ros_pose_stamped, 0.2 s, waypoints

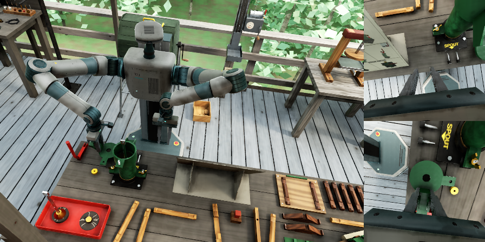R 517 -184 71, 0 0 -100, 100 0 0, 32. L 470 174 158, 20 0 -98, 0 -100 0, 40. Base. Camera 1307 310 1206, -69 -4 -72, -14 99 8
right_pose: {position: {x: 0.5169, y: -0.1840, z: 0.0712}, orientation: {x: -0.708, y: -0.706, z: 0.002, w: 0.001}}
right_gripper: {position: 0.0320}
left_pose: {position: {x: 0.4705, y: 0.1743, z: 0.1578}, orientation: {x: 0.995, y: -0.001, z: 0.101, w: 0.001}}
left_gripper: {position: 0.0400}
base: {forward: 0.0000, left: 0.0000, turn_left: 0.000}

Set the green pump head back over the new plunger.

right_pose: {position: {x: 0.5278, y: -0.1769, z: 0.1304}, orientation: {x: -0.709, y: -0.705, z: 0.000, w: 0.002}}
right_gripper: {position: 0.0215}
left_pose: {position: {x: 0.4698, y: 0.1745, z: 0.1580}, orientation: {x: 0.995, y: -0.001, z: 0.101, w: 0.001}}
base: {forward: -0.0001, left: 0.0000, turn_left: 0.000}
